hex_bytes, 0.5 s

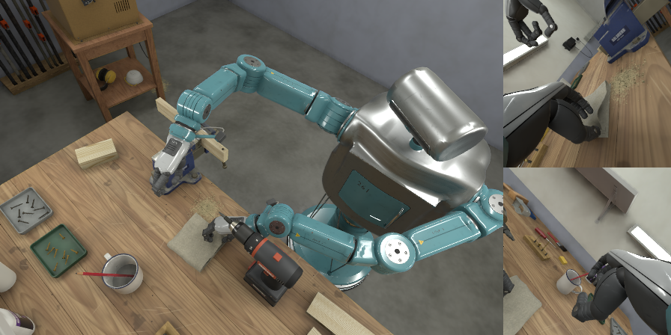R -158 683 392, -17 93 -34, -41 -38 -83, 21, tips 17 22 106, 17 72 108, 6 44 74. L -29 861 339, -32 95 -8, 95 31 -9, 27, tips 15 -26 124, 21 -67 126, 4 -68 125. Camera 886, 7 82 57, 100 -8 0

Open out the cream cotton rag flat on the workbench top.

800800800800800800C858008008008008008008008008008077DA826800800800F688077677DA8008737E880383D7F4
